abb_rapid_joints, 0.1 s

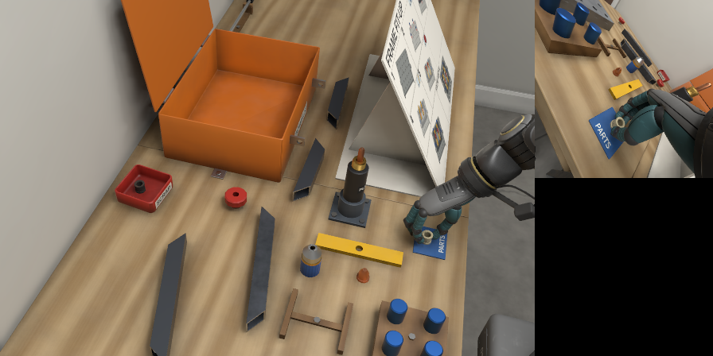R joints 59 6 -5 134 53 49 -123, 279 -211 878, 0 0 -100, 94 33 0, 12, tips 13 27 104, 20 52 105, 6 51 105. Torso joints 507. Base. Camera 388 436 1608, 17 -68 -71, -96 -27 3
MoveAbsJ [59.4,6.4,-5.0,134.2,53.2,49.3,-123.4], vmax, fine, tool0;
g_MoveTo 12.1;
Set_thumb [13.0,27.1,103.8];
Set_index [20.1,52.4,105.1];
Set_middle [5.6,51.3,104.9];
Set_torso [506.8];
Set_base [0.0,0.0,0.0];

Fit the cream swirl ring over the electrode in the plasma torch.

MoveAbsJ [59.3,4.1,-5.3,134.0,51.5,50.6,-120.7], vmax, fine, tool0;
g_MoveTo 0.0;
Set_thumb [13.8,37.0,101.3];
Set_index [19.1,47.3,103.8];
Set_middle [5.1,46.7,103.1];
Set_base [0.0,0.1,0.0];
